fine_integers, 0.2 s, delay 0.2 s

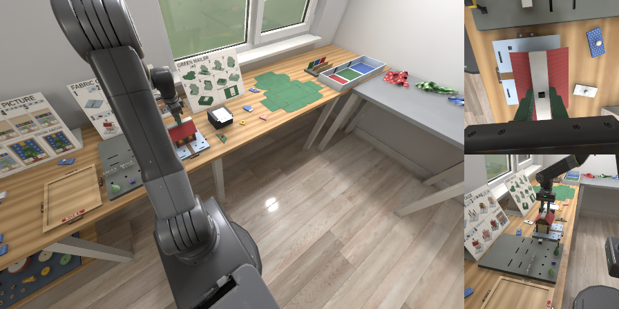R 565 -157 150, 0 0 -100, 100 0 0, 24. Base. Camera -106 -41 706, 51 -33 -80, -54 -84 0
56524,-15727,15021,-22211,-22178,47,2415,0,0,0

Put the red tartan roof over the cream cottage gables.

56507,-15786,14221,-22221,-22185,53,1630,2,2,0
